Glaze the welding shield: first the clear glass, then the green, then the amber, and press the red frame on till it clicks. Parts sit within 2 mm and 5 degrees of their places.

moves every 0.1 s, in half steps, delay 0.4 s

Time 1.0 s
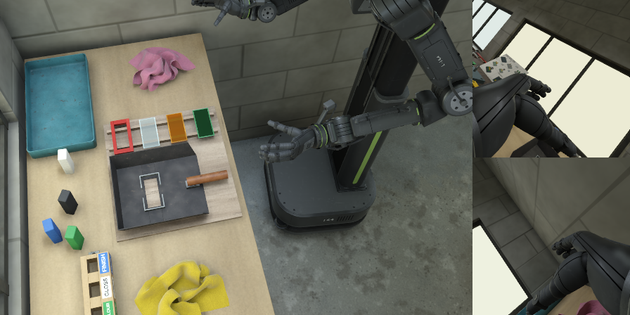C560 R478779537431497428433466566080t513490603i518589604m503590605r489590602l476588586e587765582 L523762414403499522521526594081t513510603i518411604m503411605r489410602l476412586e638746439

hold
B502502504
B506507514
B513513528
B519520541
L494504491 B524526552
B528532562
R499500494 B531535570
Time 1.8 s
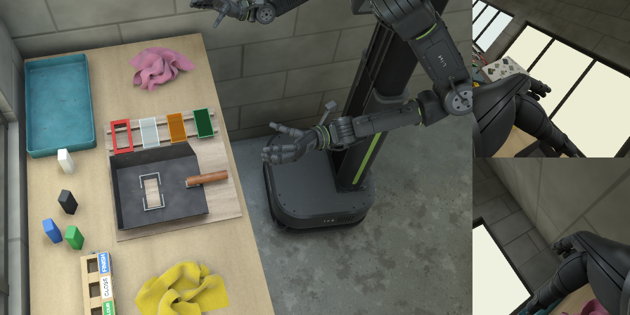C560 R476778530434497425430466563080t513490603i518589604m503590605r489590602l476588586e582765578 L526761409402499518517527595081t513510603i518411604m503411605r489410602l476412586e639746438

B532537574
B533538575
B533538574
B531536571
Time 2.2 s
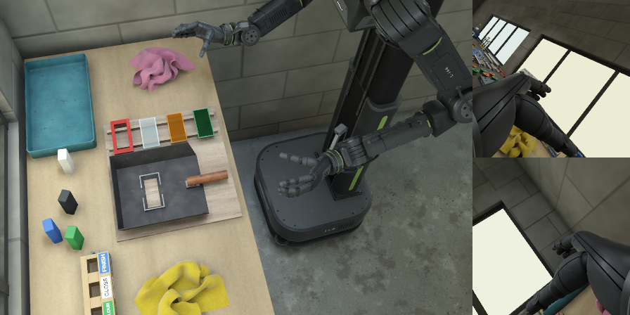C560 R465779492448497414420466550080t513490603i518589604m503590605r489590602l476588586e561765559 L535761382400499500500526596081t513510603i518411604m503411605r489410602l476412586e642746432

B528532564
B524527555
B520522544
B514515532
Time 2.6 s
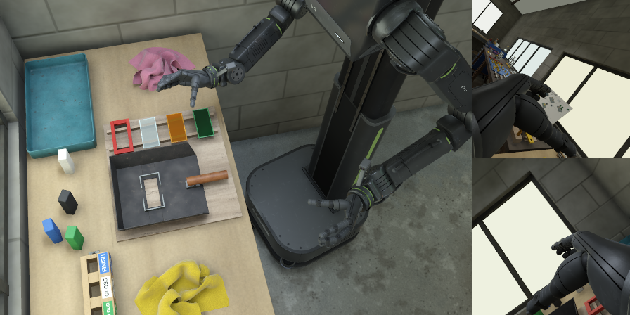C560 R462779445468497405411466531080t513490603i518589604m503590605r489590602l476588586e541765532 L555762352402499479479526594081t513510603i518411604m503411605r489410602l476412586e649746425

B508508518
hold
hold
hold
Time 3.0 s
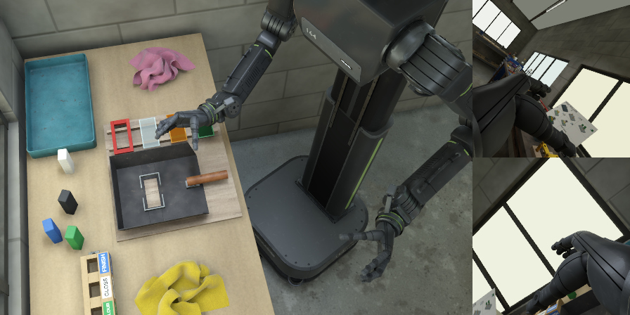C560 R467779415482497402408466518080t513490603i518589604m503590605r489590602l476588586e533765513 L571762336406499465466526591081t513510603i518411604m503411605r489410602l476412586e653746422

hold
hold
hold
hold
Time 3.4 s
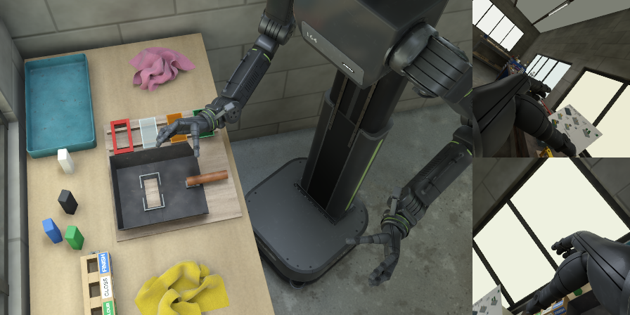C560 R467779415483497402407466517080t513490603i518589604m503590605r489590602l476588586e532765512 L572761337407499464465526590081t513510603i518411604m503411605r489410602l476412586e654746422

hold
hold
R499504502 L500502503
R500516500e500516500 L500516500e500516500
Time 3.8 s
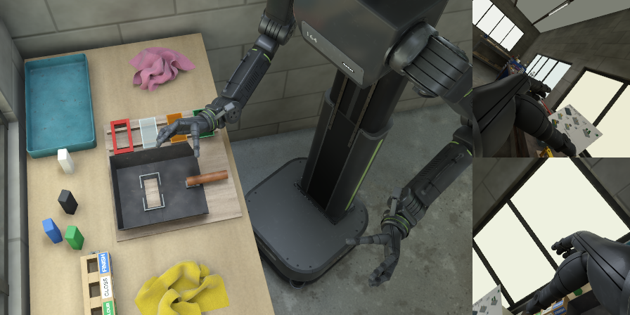C560 R467779414483497402407466517080t513490603i518589604m503590605r489590602l476588586e532765512 L572762336407499464465526590081t513510603i518411604m503411605r489410602l476412586e654746422

R500534500e500534500 L500534500e500534500
R500550500e500548500 L500550500e498550499
R499560502e498552499 L499558502e500554497
R499560502e497552498 L499560502e500554497
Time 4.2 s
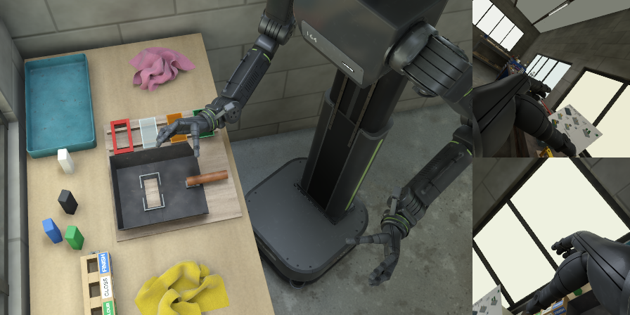C560 R467779414483497402407466517080t513490603i518589604m503590605r489590602l476588586e532766511 L572762336407499464465526590081t513510603i518411604m503411605r489410602l476412586e654746422

R499554502e500552500 L499552502e501552498
R500536500e505548504 L499536502e502548504
Le501530506
hold
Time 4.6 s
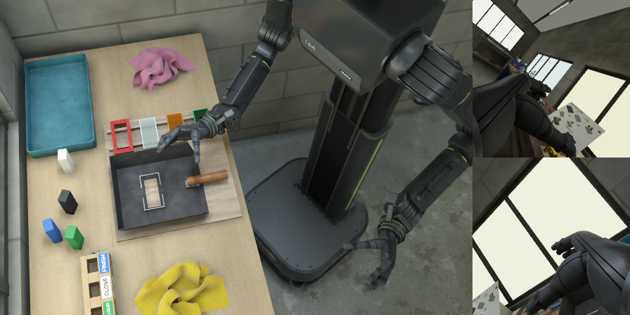C560 R467789414483497402407466517080t513490603i518589604m503590605r489590602l476588586e531774511 L572772336407499464465526590081t513510603i518411604m503411605r489410602l476412586e653755421

R500500503 L502500501
hold
hold
hold
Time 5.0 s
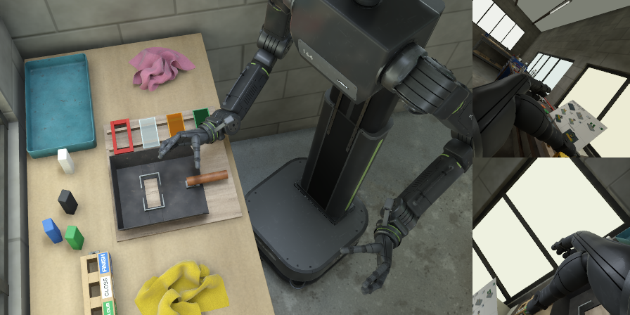C560 R467793414483497402407466517080t513490603i518589604m503590605r489590602l476588586e532780511 L572776336407499464465526590081t513510603i518411604m503411605r489410602l476412586e654761422

hold
Ri499500500m500490501r500495501l500499500
Ri497500500m500463490r500472498l501485506
Ri496500500m501450470r501448478l504459500
Ri496500500m502461461r502452460l506447479
Rm502482469r501473458l504462462
Rm501496486r501493473l501484465
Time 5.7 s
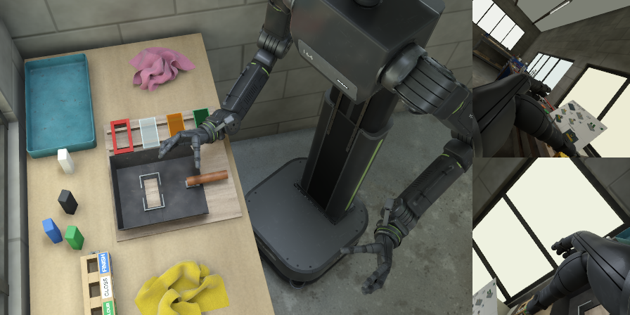C560 R467794414483497402407466517080t513490603i517589604m503584606r489587603l477587586e532780512 L572776336407499464465526590081t513510603i518411604m503411605r489410602l476412586e654761422

Rm500498494r501499492l500500483
Rm500500496r500500498l501500496
R498502503503500500500t500502501i500498501m500500497r500500498l501500497
R492504511507498498500t500509502i500491502m500500498r500500497
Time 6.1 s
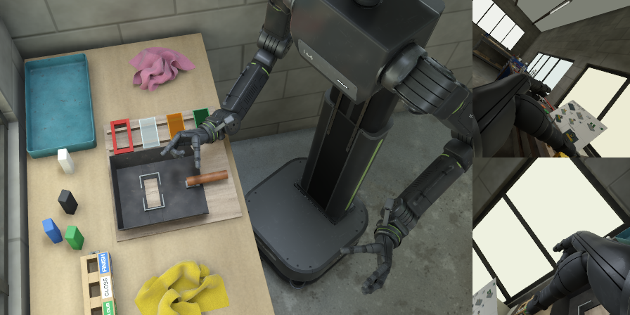C560 R467794414483497402407466517060t513490603i513588604m505537567r491534562l482532562e532780512 L572776336407499464465526590081t513510603i518411604m503411605r489410602l476412586e654761422

R484508525515496496500t500504501i500497501r500500498
R472512541525496494500t500513503i500488503m500500499r500500498l500500499
R461514556534494491500t500498500i500501500m500500501r500501500
R451514568540492490500t500501500i500500499m500500501
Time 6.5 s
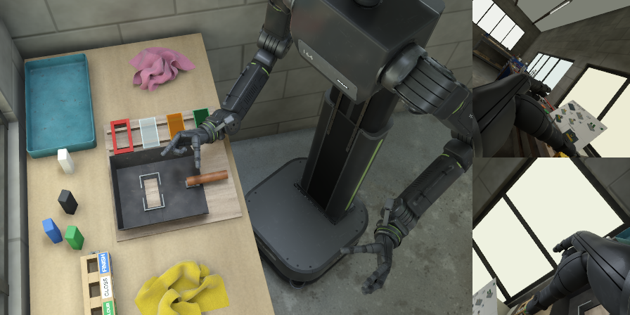C560 R467794414483498402407466517059t513490603i513587605m505537563r492534557l482533551e532780512 L572776336407499464465526590081t513510603i518411604m503411605r489410602l476412586e654761422

R444514575541492488500t500511501i500489501m500500499r500500499l500500499
R440512580543492490500t500498499i500503499m500501500r500499500l500501500
R440512580543492490500t500500499i500500499m500501500r500499500l500500501
R440512580543492490500t500497498m500500501r500500501l500500501
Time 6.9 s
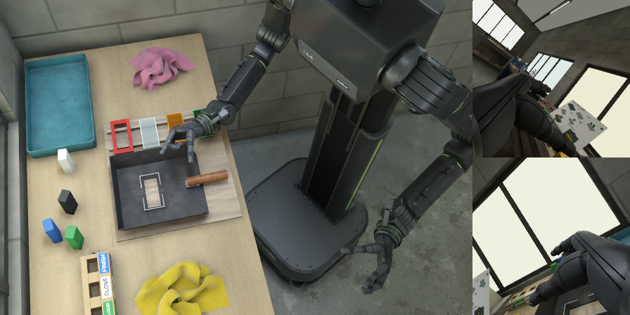C560 R462796421486514402406468509047t513498606i513579607m505537562r492534555l482533550e530777520 L572776336407499464465526590081t513510603i518411604m503411605r489410602l476412586e654761422

R441514578544492488500t500501499
R440518577544494488500t500503500i500497500
R442524574544492488500t500504500i500496500
R444534571543492490500t501521500i501480500m500500498r500500498l500500498
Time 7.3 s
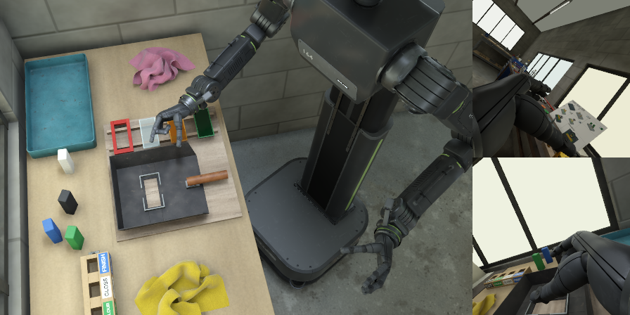C560 R452799435493538408404474497046t513499605i513578606m505537562r492533555l482533550e524771531 L572776336407499464465526590081t513510603i518411604m503411605r489410602l476412586e654761422

R450544563543492490500t500501500i500500499m500500499r500501500l501500500
R460550550543492490500t500507500i500493500
R471552536543492490500t499492499i499508499m500500501r500500501l500500501
R482550521540494490500
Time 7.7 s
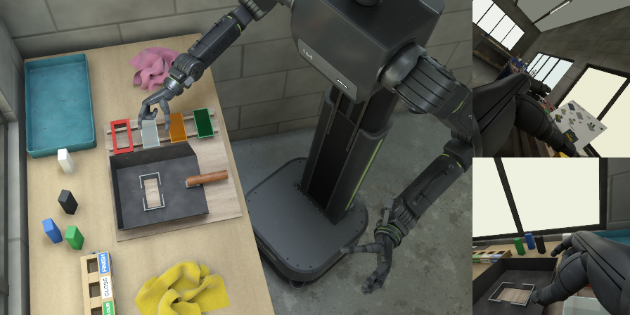C560 R442804448501561421402483486040t513503605i513575606m505537563r492534556l482533550e513763540 L572776336407499464465526590081t513510603i518411604m503411605r489410602l476412586e654761422

R490542510534494491500i500506500
R496532502524496495500t500498500
R499520502515498496500
R500510500
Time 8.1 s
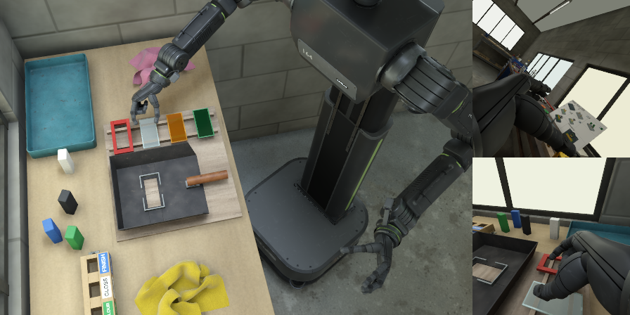C560 R436813457508578438403493478032t513508605i513570605m505537562r492534556l482533550e503758540 L572776337407499464465526590081t513510603i518411604m503411605r489410602l476412586e654761422

R500504500503500500500
hold
hold
hold
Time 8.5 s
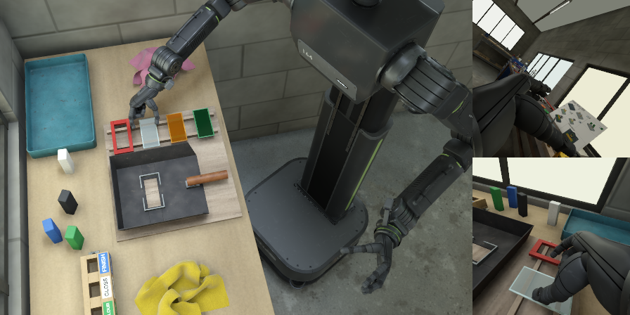C560 R435819458513585450403500476038t512505604i513574606m505537562r492534556l482533550e501759538 L572776336407499464465526590081t513510603i518411604m503411605r489410602l476412586e654761422

R504512501
R507528500
R509544502
R509550502
R506544502
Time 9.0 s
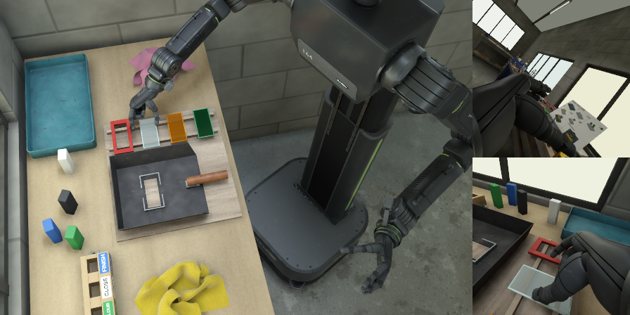C560 R435819458513586450403500476038t512505604i513574606m505537562r492534556l482533550e501759538 L572776336407499464465526590081t513510603i518411604m503411605r489410602l476412586e654761422

R503532502
R502518501
R502510501t500503500i500498500
Rt500505500i500496500
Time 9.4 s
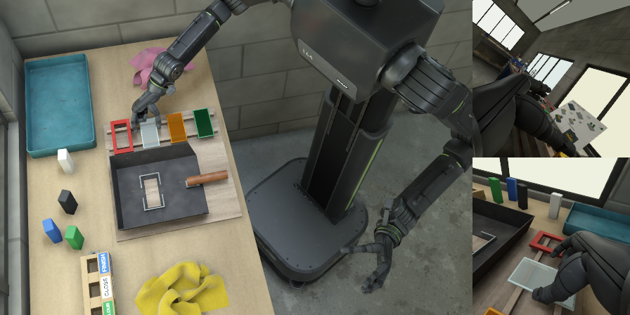C560 R436826459513586450403500476038t512505604i513574606m505537562r492534556l482533550e502762535 L572776336407499464465526590081t513510603i518411604m503411605r489410602l476412586e654761422

R500502500t500505500
Rt500504500i500496500
Rt501500500i500499500
Rt500505500i500495500m500500499r500500499l501500499
